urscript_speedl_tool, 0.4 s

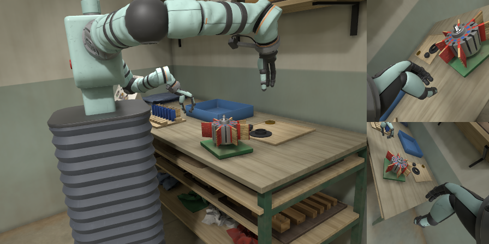R 229 133 813, 0 100 1, 48 0 88, 52, tips 13 7 105, 17 72 105, 4 72 105. L -4 308 1317, 1 100 -3, -95 0 -32, 15, tips 13 -25 104, 18 -53 105, 4 -53 105. Base. Camera 1286, -2 27 96, 100 8 0

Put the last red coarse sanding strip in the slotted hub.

speedl(in_tool([0.000, 0.000, 0.000, 0.00, 0.00, 0.00]), a=5) # right
rq_move(88) # right
set_thumb([0.000, 0.000, 0.000]) # right
set_index([0.000, 0.000, 0.000]) # right
set_middle([0.000, 0.000, 0.000]) # right
speedl(in_tool([-0.237, 0.036, 0.008, 0.01, -0.01, -0.73]), a=5) # left
rq_move(205) # left
set_thumb([0.000, 0.000, 0.000]) # left
set_index([0.000, 0.000, 0.000]) # left
set_middle([0.000, 0.000, 0.000]) # left
set_base([0.000, 0.000, 0.000])
